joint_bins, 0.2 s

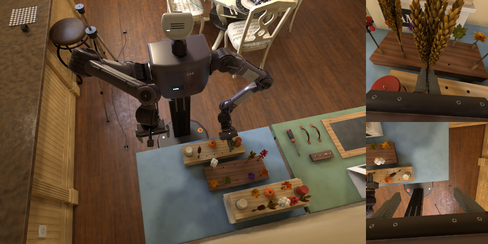R joints 160 35 -131 115 -75 51 156, 403 -185 576, 0 0 -100, 0 -100 0, 110. L joints 18 58 -100 106 63 -38 -124, 376 262 118, 82 8 -57, 10 -99 0, 3. Torso joints 908. Base. Camera 816 -113 1486, -45 7 -89, 19 98 -3

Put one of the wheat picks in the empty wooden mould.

128 128 128 128 128 128 128 255 128 128 128 128 127 128 128 46 128 128 128 128
